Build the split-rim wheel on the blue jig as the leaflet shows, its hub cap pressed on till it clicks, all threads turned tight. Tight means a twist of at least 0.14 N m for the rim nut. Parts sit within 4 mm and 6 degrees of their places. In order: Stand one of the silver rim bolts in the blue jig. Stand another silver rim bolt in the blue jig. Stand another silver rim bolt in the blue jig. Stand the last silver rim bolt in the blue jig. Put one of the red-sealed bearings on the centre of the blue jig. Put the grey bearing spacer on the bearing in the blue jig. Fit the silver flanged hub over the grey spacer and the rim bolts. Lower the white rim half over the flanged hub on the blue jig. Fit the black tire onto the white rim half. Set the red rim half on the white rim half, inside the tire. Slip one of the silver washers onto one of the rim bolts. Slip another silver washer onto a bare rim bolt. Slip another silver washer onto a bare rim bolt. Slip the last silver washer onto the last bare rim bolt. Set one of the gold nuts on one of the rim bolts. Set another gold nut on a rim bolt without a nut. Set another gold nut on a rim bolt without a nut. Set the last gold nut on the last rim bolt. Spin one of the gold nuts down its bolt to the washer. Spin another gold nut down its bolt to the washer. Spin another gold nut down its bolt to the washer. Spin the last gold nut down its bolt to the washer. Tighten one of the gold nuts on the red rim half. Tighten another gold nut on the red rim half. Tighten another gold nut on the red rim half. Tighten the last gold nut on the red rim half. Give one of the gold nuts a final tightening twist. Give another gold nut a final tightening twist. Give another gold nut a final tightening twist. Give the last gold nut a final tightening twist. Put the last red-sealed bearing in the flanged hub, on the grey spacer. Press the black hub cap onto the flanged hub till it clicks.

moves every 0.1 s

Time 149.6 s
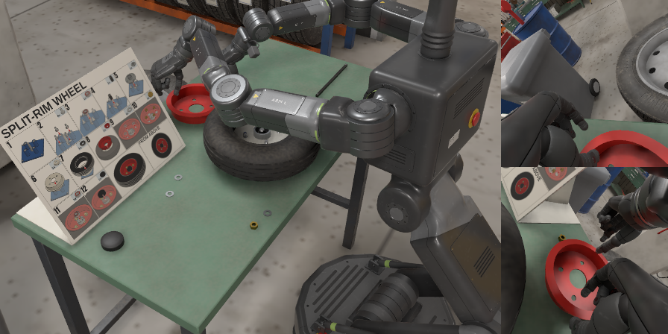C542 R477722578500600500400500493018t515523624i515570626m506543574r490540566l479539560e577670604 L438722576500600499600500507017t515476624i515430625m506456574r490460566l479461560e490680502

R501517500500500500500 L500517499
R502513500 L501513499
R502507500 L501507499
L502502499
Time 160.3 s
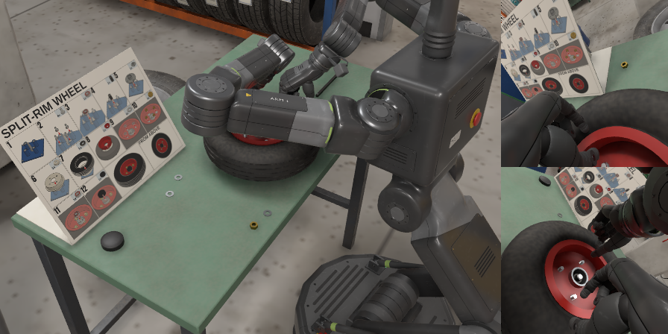C542 R526704527499600500400499493016t515525625i515568625m507543574r490540566l479539559e579648603 L487709524500600499600500507013t515474624i515434625m506456574r490460566l479461559e478650456

hold
Rt500499500i499503501
Rt500488502i499515502 Li498490502
Rt500474501i500528500
Rt500468498i501531497
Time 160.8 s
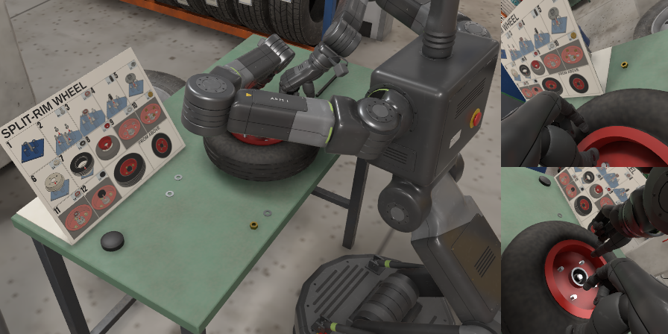C542 R526704527499600500400499493045t515507626i515590627m507543574r490540566l479539559e579648603 L487709524500600499600500507014t515474624i515434626m506457574r490460566l479461559e478650456

Rt500475496i501522496 Li498489501
Rt500486497
hold
Ri500501500
hold
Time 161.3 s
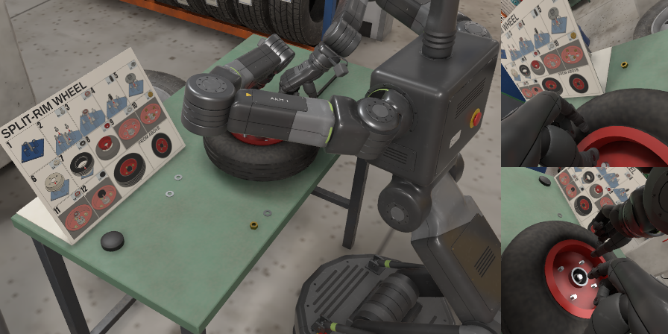C542 R526704527499600500400499493072t515488623i515606623m507543574r490540566l479539559e579648603 L487709524500600499600500507014t515474624i515433625m506457574r490460566l479461559e478650456

R500497500 L499497499
R500486500 L498486500500500501500e503486497
R500478500 L498476500i499490501e505479496
R501482500 L500471500i500498500e506477495
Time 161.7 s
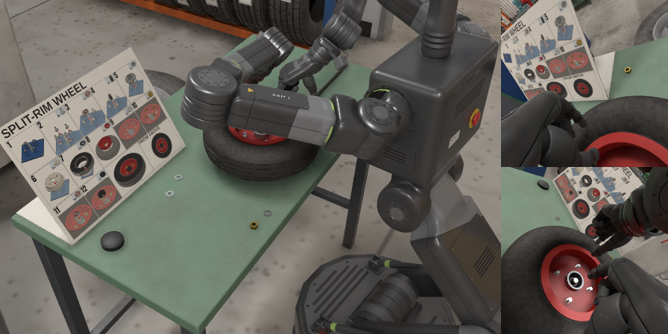C542 R526698527499600500400499493072t515488623i515606624m507543574r490540566l479539559e580645603 L485703524499600500600501507019t515474624i514423627m506456574r490460566l479461559e479645455

L502475500i501507499e506481497
L502484500i501509499e504488498
Le502495500
hold
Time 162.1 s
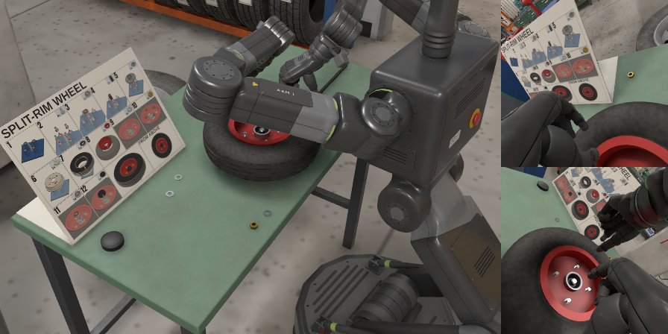C542 R526698527499600500400499493072t515488623i515606624m507543574r490540566l479539559e580644603 L486697524499600499600501507015t515474624i515431626m506457574r490460566l479461559e481640454

Li500502500
R502499500
hold
hold
R502499500 L502499501
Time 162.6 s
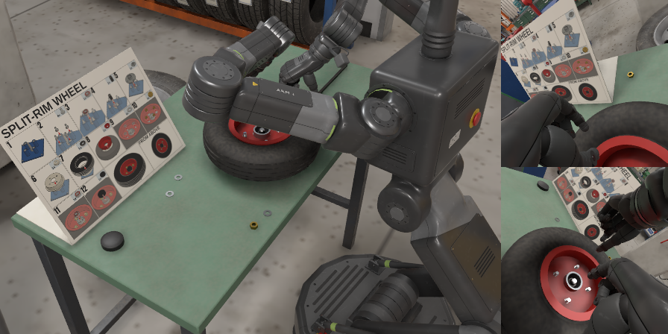C542 R526698527499600500400499493072t515488623i515606624m507543574r490540566l479539559e580644603 L486698524499600499600501507014t515474624i515432626m506457574r490460566l479461559e481640454

hold
hold
R502499501
hold
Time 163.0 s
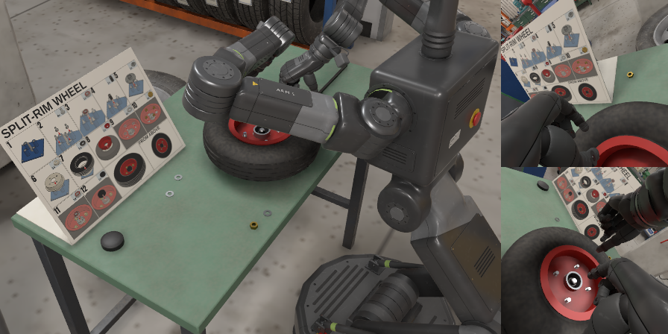C542 R526698527499600500400499493072t515488623i515606624m507543574r490540566l479539559e580644603 L486698524500600499600501507014t515474624i515432626m506457574r490460566l479461559e481640454

R502499500
B500501502
B498504510
B495508524
